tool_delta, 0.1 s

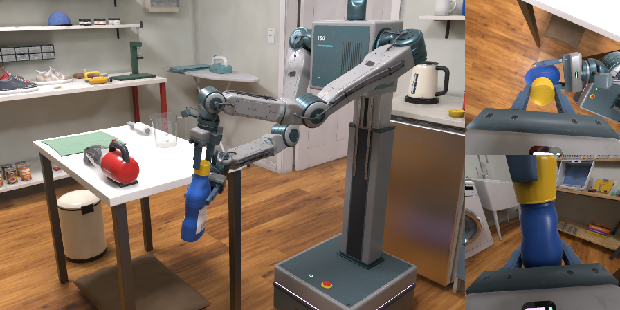R -120 575 1323, -35 25 -90, -93 -18 32, 66. L -101 456 1319, -17 98 5, 56 5 83, 48. Camera 1389, 0 31 95, 100 1 0

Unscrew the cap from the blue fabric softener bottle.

R503500497499501500490 L499500494501500449490
